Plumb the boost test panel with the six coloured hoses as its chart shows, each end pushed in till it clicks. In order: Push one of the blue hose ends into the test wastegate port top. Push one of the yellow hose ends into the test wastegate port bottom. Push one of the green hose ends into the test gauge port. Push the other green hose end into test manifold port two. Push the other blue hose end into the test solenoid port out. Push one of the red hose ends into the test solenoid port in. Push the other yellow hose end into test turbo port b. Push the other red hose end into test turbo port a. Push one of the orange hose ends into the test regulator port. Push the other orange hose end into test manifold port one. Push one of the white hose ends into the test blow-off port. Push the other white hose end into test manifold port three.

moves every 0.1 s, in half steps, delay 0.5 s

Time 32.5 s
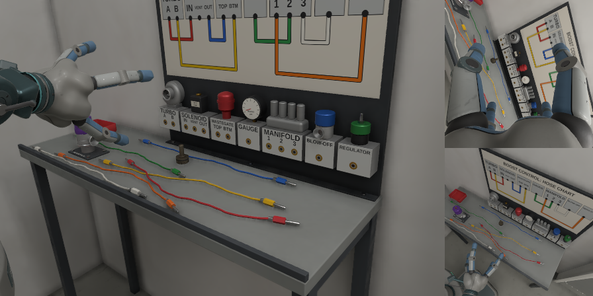C521 R443535424531523592591464479161t500407658i593500658m500593658r407500658e365501347

hold
Rt500508504i496500502m500496502r504500502
Rt500540511i480500508m500480508r520500508
Rt500574508i455500511m500455511r545500511
Rt500598489i443500509m500443509r557500509
Rt500584474i448500503m500448503r552500503
Rt500550477i468500499m500468499r532500499
Ri488500499m500488499r512500499
Rt500507495i497500499m500495499r503500499
Rt500500499i496500493m500491493r504500493
Rt500488506i492500477m500487476r508500477
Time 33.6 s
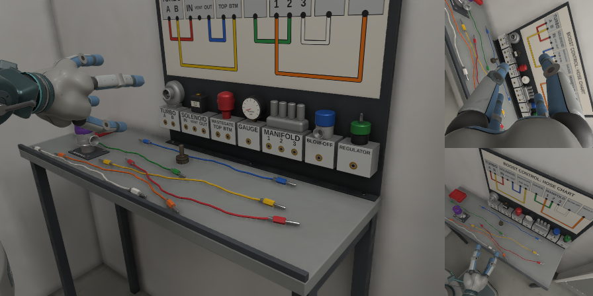C521 R443535424531523592591464479062t500476667i557500669m500557669r443500669e365501347

Rt500480509i492500462m500487461r508500462
Rt500482509i497500465m500492463r503500465
Rt500488505i502500475m500491471r498500475
Rt500493502i500500487m500499486r500500487
Rt500496501i502500494m500501493r498500494
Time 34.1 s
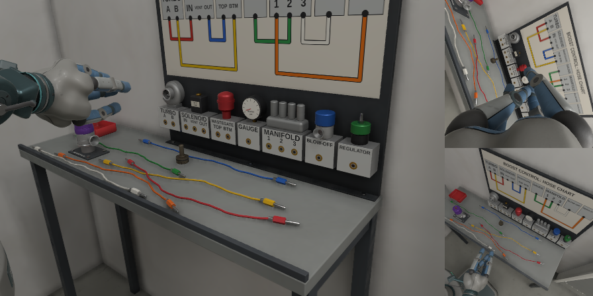C521 R443535424531523592591464479000t500521648i526500667m500533669r474500667e365501347

hold
R500494500
R500480500t500501500i501500500r499500500e500482500
R500464500e500464500
R500452500e500456500
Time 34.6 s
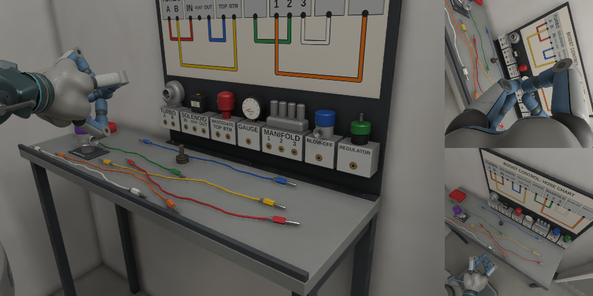C521 R443535424531523592591464479000t500502656i519500627m500520627r481500627e365501347

R500450500m500499500e498458500
R500454500e498458500
R500460500e500458500
R500470500e504458499
R500484500e504470499
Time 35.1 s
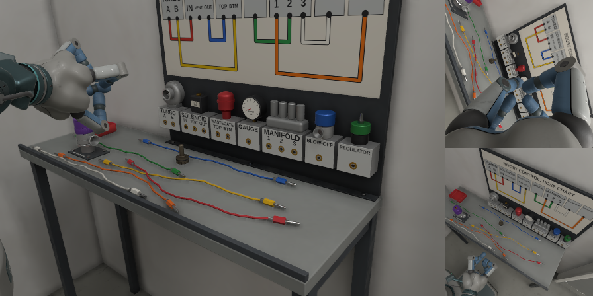C521 R443531424531523592591464479003t500500657i520500624m500521624r480500624e365498347

hold
hold
hold
hold
hold
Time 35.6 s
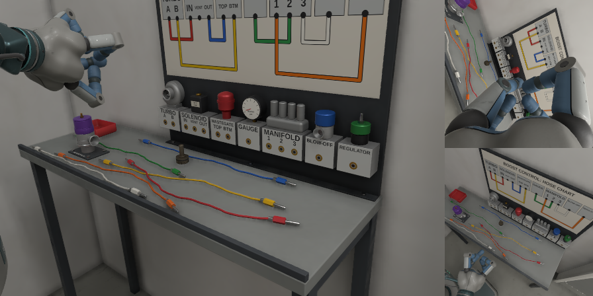C521 R443519424531523592591464479001t500500657i520500624m500520624r480500624e365486347

B509500500
B524500500
B537500500
B542500500
R500500500 B538500500
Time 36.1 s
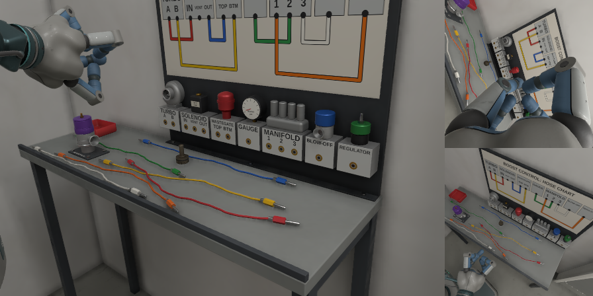C521 R443519424531523592591464479001t500500657i520500624m500520624r480500624e365485347

B525500500
hold
hold
hold
hold
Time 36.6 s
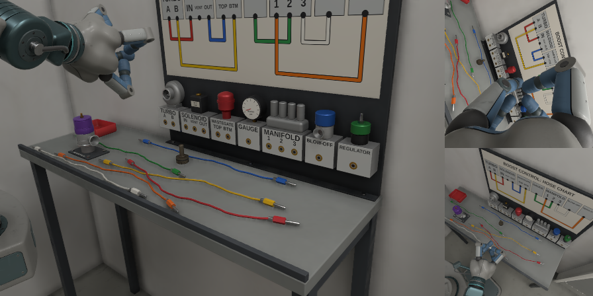C521 R455519435531523592591465479001t500500657i520500624m500520624r480500624e376485356

hold
hold
hold
hold
Rt500491501i494500502
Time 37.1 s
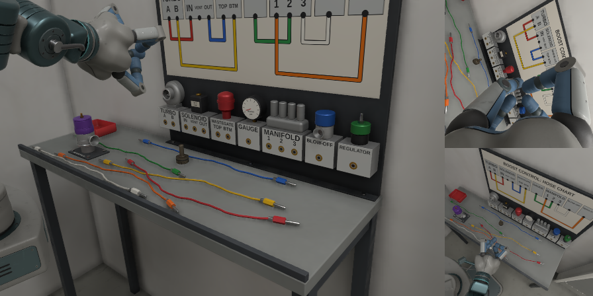C521 R458519437531523592591464479001t500500657i520500624m500520624r480500624e381485360

hold
Rt500491501
Rt500491500i494500502
Rt500491499i494500502
Rt500491499i494500501
Rt500491498i494500501
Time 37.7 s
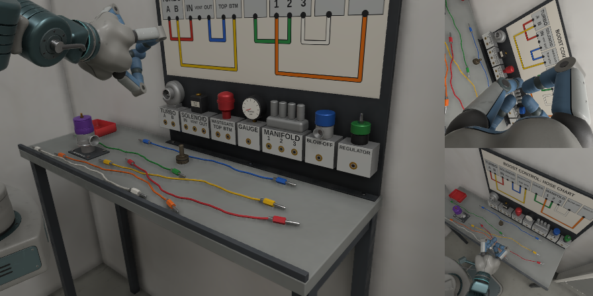C521 R458519437531523592591464479003t500499658i520500625m500520624r480500624e381485360

Rt500488499i494500501
Rt500486500i494500501
Ri494500501
Rt500494501i494500500
Ri494500500
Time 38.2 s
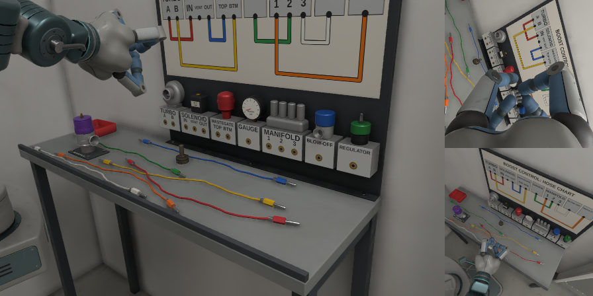C521 R458519437531523592591464479018t500484657i510500628m500520624r480500624e381485360

Ri494500500
R502500500i494500500
R506500499499502504500i494500500
R514502498496506509500i494500500
R520502496492512514500i494500499e492508512
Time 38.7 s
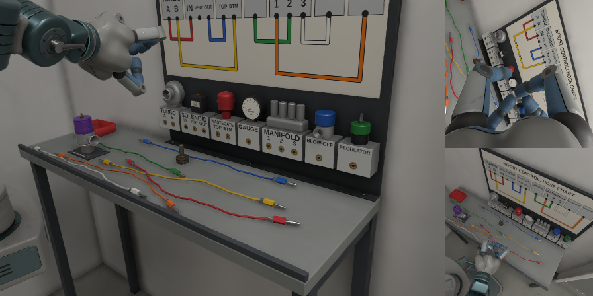C521 R458519437531523592591464479034t500468657i502500629m500520624r480500624e381485360

R526502497493516516500i494500499e487512521
R532504498493520519500i495500500e488516524
R536504498492524524500i497500501e487520529
R536502498492530526500i498500502e484528535
R537502501496536525500i499500503e480534544
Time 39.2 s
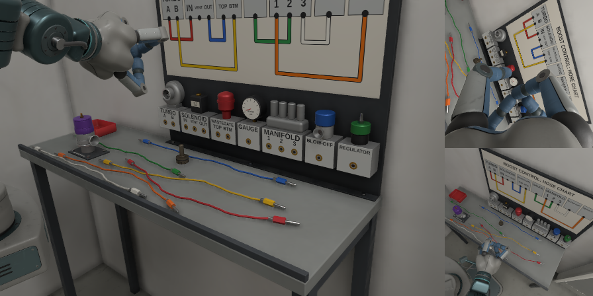C521 R460519437532525591592467477034t500467657i494500630m500520624r479500625e381485360

R535500502500540524500i500500503e477540551
R529498503502542524500i500500504e475544555
R523498504506544523500i501500504e476550557
R516498507510544521500i502500504e474552558
R509498506511540518500i503500505e476550557
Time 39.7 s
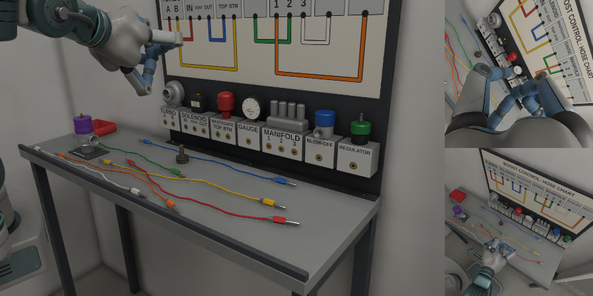C521 R469520436543538582590483461034t500467657i492500634m500520624r478500625e378490367

R503498506513536516500i503500505e477546553
R501496506512532512500i503500504
R497496505510526508500i503500504e482534538
R496498503507518507500i503500504
R498500502505510503500i503500504
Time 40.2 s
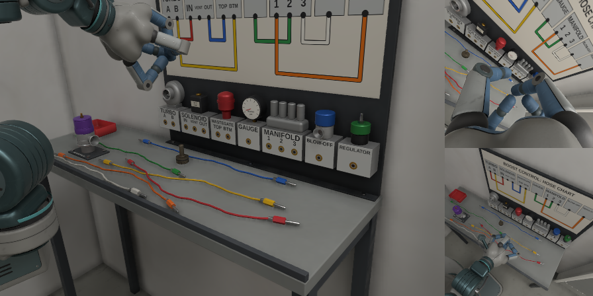C521 R476520436561547564571503430034t500467657i493500640m500520624r479500625e371501382

R500500500502504502500i503500504
Ri503500504
hold
hold
hold
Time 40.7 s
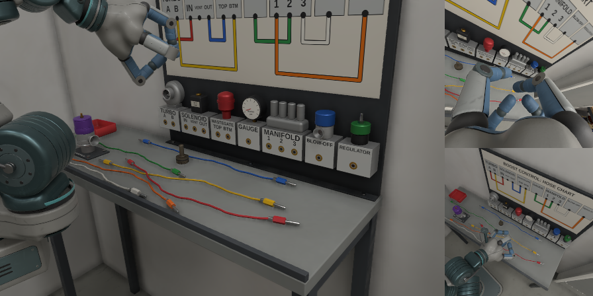C521 R477520437571548551549518415034t500467657i497500646m500520624r479500624e366511392

R504500501500502502500
R515502505503504504500
R528504511506508509500
R543508515509512515500
R556514520511516518500
R565520525514522520500e549452544
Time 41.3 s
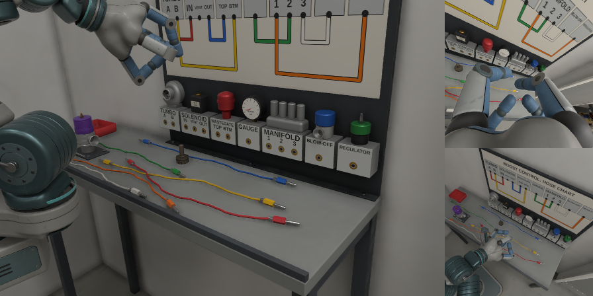C521 R477520437572548550547519414034t500467657i501500652m500520624r479500624e366512393

R570530528512526524500e555450555
R571540532511528526500e561448558
R568554530511532528500e566448559
R563566531509534529500e567452565
R552576529505536528500e565458570
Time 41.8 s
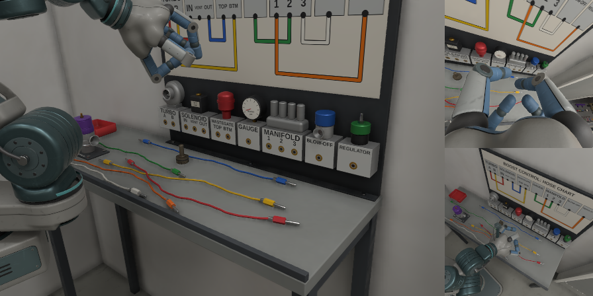C521 R487522441571554546535531411034t500467657i501500652m500520624r479500624e373504397

R539584527503536528500e561468570
R526588522498534525500e557476567
R515588516496532523500e550484564
R504584511493530519500e543490559
R497578507493526516500e534498553
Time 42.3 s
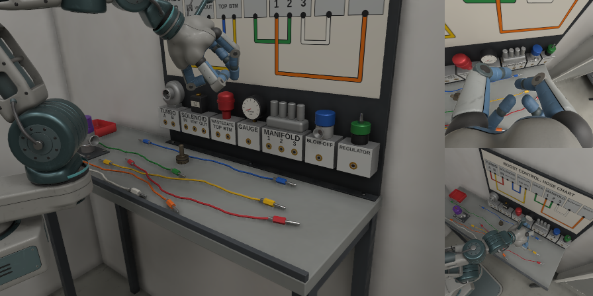C521 R505536449566568533500544410034t500467657i501500652m500520624r479500624e390490413

R491568504492522514500e526502544
R490554500494518511500e521504535
R492538499495512507500e512504524
R494522499496506503500e507502515
hold
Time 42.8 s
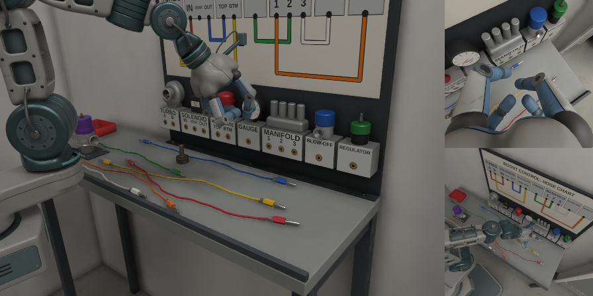C521 R510560453556582513465538414034t500467657i501500652m500520624r479500624e405484430

R498502498
hold
hold
R497502492494500503500
R495506483489498506500
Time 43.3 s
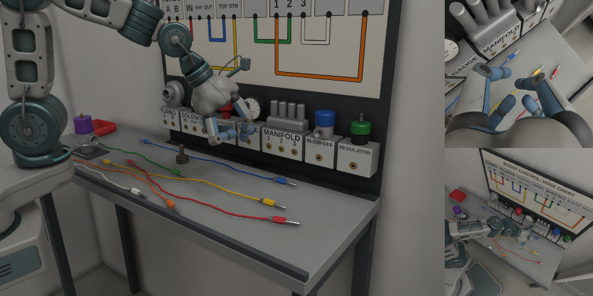C521 R508571453551586504453531418034t500467657i501500652m500520624r479500624e410485438

R490514465483496509500
R486520454483496509500
R488514468489498506500
hold
R500500500
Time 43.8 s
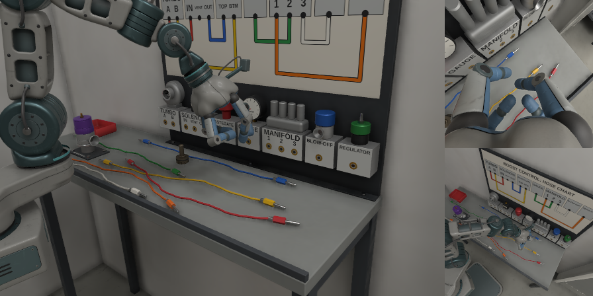C521 R507571451550587501452528417034t500467657i501500652m500520624r479500624e410485438

hold
Rt500486500
Rt500475503
Rt500471503
Rt500474501
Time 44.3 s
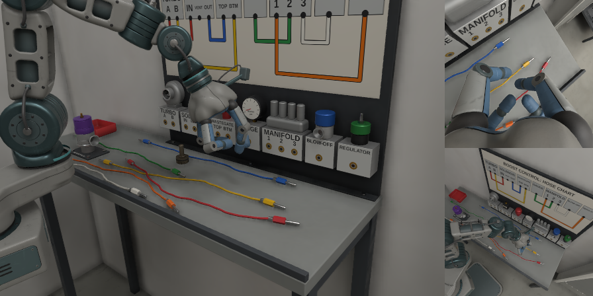C521 R505574444545589494453518413034t500467657i501500652m500520624r479500624e411485438

Rt500479500
Rt500483499
Rt500487500
Rt500488499
Rt500489498
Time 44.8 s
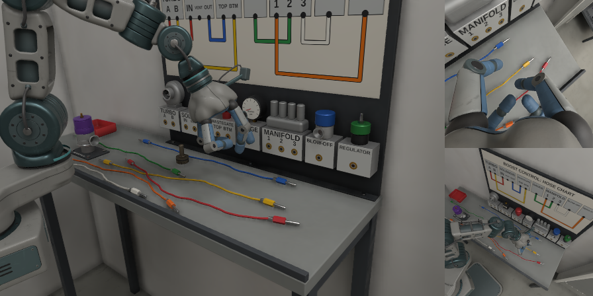C521 R505574444545589494453518413061t500441661i501500652m500520624r479500624e411485438

Rt500489498
hold
Rt500496499
hold
R499504496498498502500
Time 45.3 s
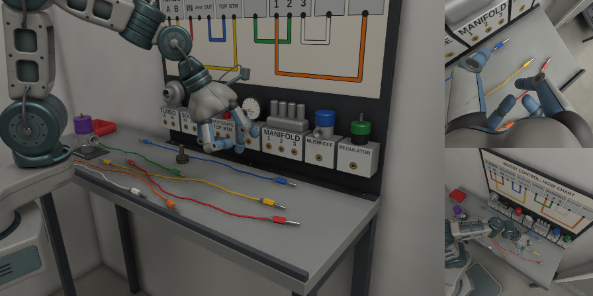C521 R505574444545589494453518413086t500416660i501500652m500520624r479500624e411485438

R494524479491498506500
R491546461485496509500
R496564468481494509500
R506572487481496509500
R517572513483496509500
R526564530485496507500
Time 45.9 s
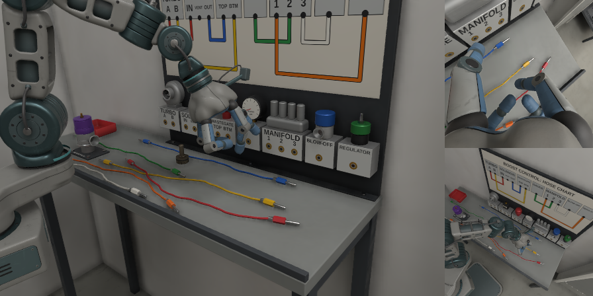C521 R505575444545589494454517413095t500406657i501500652m500520624r479500624e412485438

R531546537
R531530539
R529514535
R525506528
R518502521
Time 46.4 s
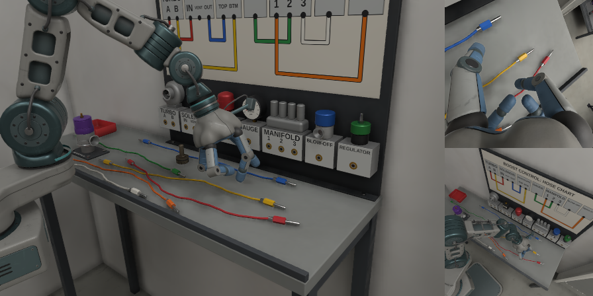C521 R505591439538591482456500410095t500406657i501500652m500520624r479500624e424489442

R510502512
R505504505
R502508502
R500510500
R498510498
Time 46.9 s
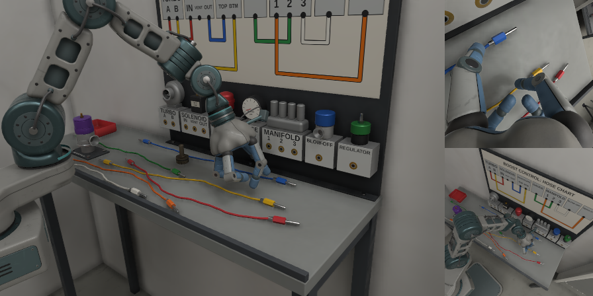C521 R513598448537591479457496410095t500406657i501500652m500520624r479500624e435495449

R492506491
R485502482
R477500474
R474500470
R477500472
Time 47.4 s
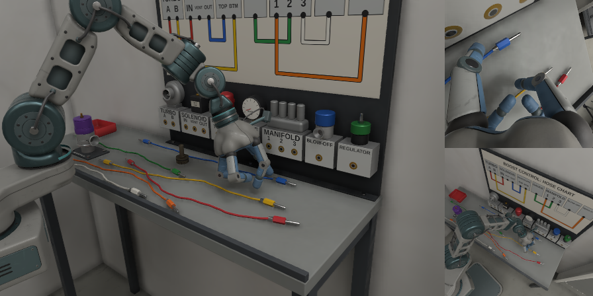C521 R514600450537591479457496410095t500406657i501500652m500520624r479500624e437497450

R482496479
R490486488
R495476495
R500472498
R500474500
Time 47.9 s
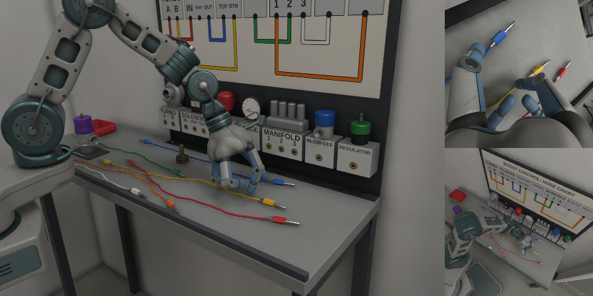C521 R510601445537590479457496410095t500406657i501500652m500520624r479500624e434494447

R500484500
hold
hold
R500500500
Rt500504499
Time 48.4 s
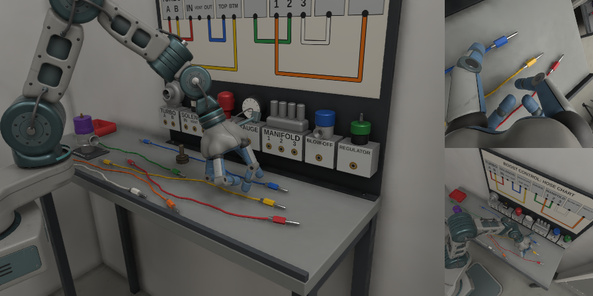C521 R508597442537590479457496410095t500406657i501500652m500520624r479500624e430492445

Rt500514503
Rt500530507
Rt500530505
Rt500531502
Rt500526499
Rt500523497
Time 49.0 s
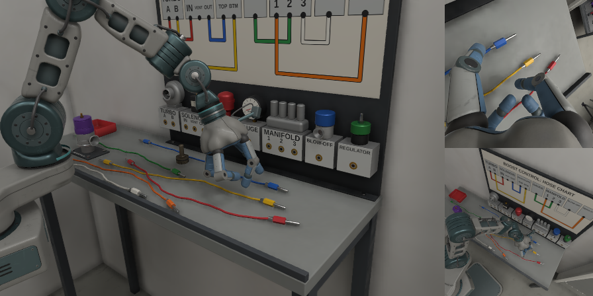C521 R507595442537590479457496410093t500409657i501500652m500520624r479500624e429491445

Rt500517495
Rt500511495
Rt500505497
hold
hold
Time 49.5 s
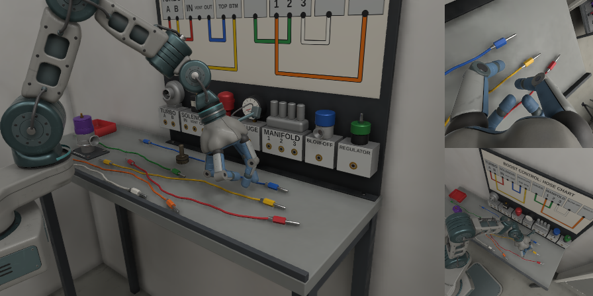C521 R507595442537590479457496410048t500453663i501500652m500520624r479500624e429491445

R500498500
hold
R502494502504500499500
R502492502506500499500
R505490503509500496500
R507490507511498494500
R510492510511498494500
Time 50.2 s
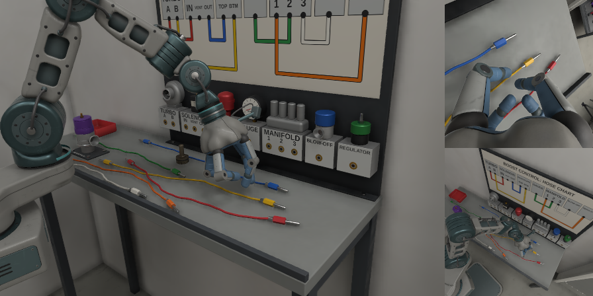C521 R507594442537591479457496410034t500468657i501500652m500520624r479500624e429491445

R511494514511498494500
R513498518513498496500
R513500518513498496500
R515502518511498494500
R513504518511498494500
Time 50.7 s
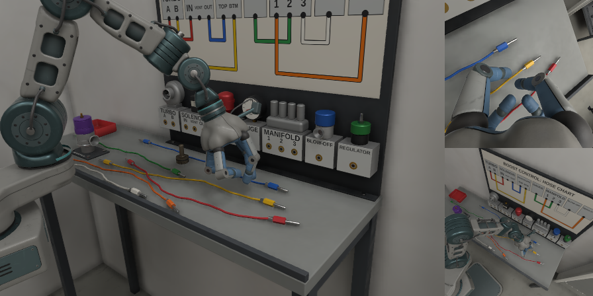C521 R508593443539591484457502410034t500468657i501500652m500520624r479500624e427490443

R515504518513498496500
R515504518513500496500
R515504518513500494500
R511504516511498494500
R508504511509498496500
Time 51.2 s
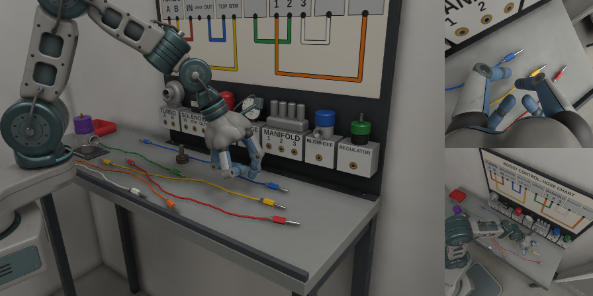C521 R512592448544590495460515410034t500468657i501500652m500520624r479500624e427490441

R505502507508498497500
R503502504
hold
hold
hold
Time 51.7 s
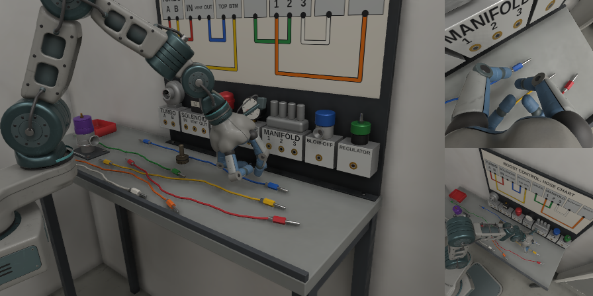C521 R516593453548588505461527412034t500468657i501500652m500520624r479500624e430490439

R507506503502508500500
R511516506502516498500
R512528508500522498500
R509534506500526500500
R505530505500524500500
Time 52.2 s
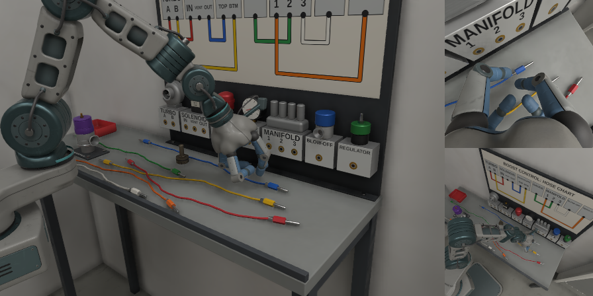C521 R517593454549587509463530412034t500468657i501500652m500520624r479500624e430490439

R503524504500520498500
R500516500
R500510498500504500500
R503506495
R509504492
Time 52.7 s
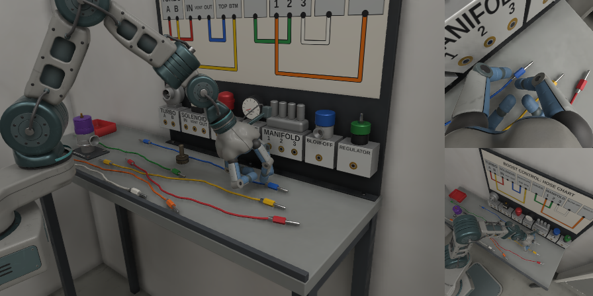C521 R519600455550586501448531420034t500468657i501500652m500520624r479500624e434494443

R512502490
R514502487
R512502490i502500501
R507502493
R503502495i504500502
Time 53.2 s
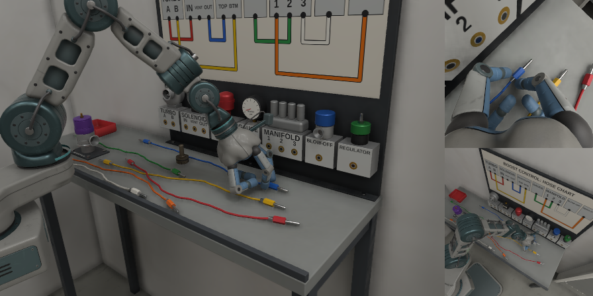C521 R520603455551586497443531424034t500468657i501500652m500520624r479500624e437496446

R502502498i505500502
Ri505500502
Ri504500502
Rt500504501i502500502
Ri498500500
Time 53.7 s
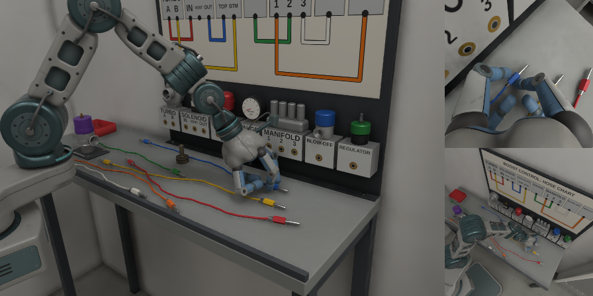C521 R523603452551586497443531424034t500468657i501500651m500520624r479500624e439497444

Rt500504501i497500500
Rt500504501i497500499
Rt500504501i496500499
Rt500504501i495500498
Rt500504501i495500497
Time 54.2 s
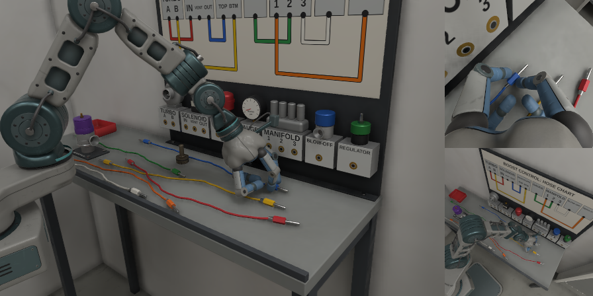C521 R523603452551586497443531424032t500469658i504500652m500520624r479500624e439497444

Rt500504501
Rt500504501i499500499
Rt500506500i503500500
Rt500509498
Rt500513495
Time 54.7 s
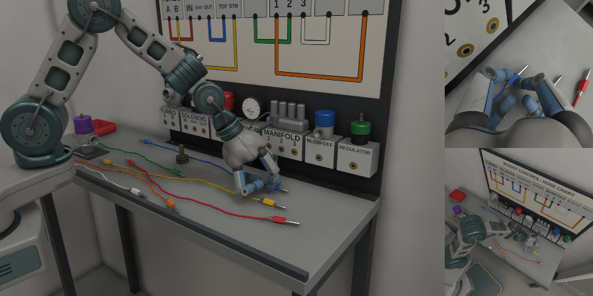C521 R523603452551586497443531424029t500473660i501500652m500520624r479500624e439497444

Rt500513495i505500502
Rt500513495i505500503
R497500494
R495496493
R495488493
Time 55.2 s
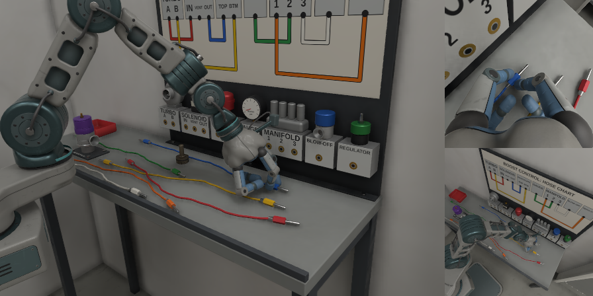C521 R523603453551586497443532424027t500474662i500500650m500520624r479500624e439497444

R495478495
R493470497500496500500
R494464501498492500500
R491456504494482501500
R487452506490470500500
